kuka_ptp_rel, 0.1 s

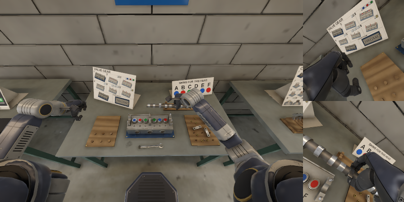R joints 45 46 -71 101 24 -82 36, 537 -171 203, 0 -1 -100, 100 1 0, 15, tips 15 31 124, 23 63 126, 7 60 125, -10 43 56, -22 42 51. L joints 93 63 -82 106 60 -68 9, 448 403 242, 0 0 -100, -100 -1 0, 20, tips 17 -22 106, 17 -72 108, 6 -43 74, -10 -40 66, -22 -39 60. Torso joints 684. Base. Head 0 49. Camera 114 0 743, 66 0 -75, 0 -100 0

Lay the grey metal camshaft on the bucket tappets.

R: PTP_REL {A1 -3.41, A2 -0.28, A3 -0.46, A4 0.82, A5 -1.90, A6 -1.94, A7 3.45}
R: GRIP(0.0)
L: GRIP(20.8)
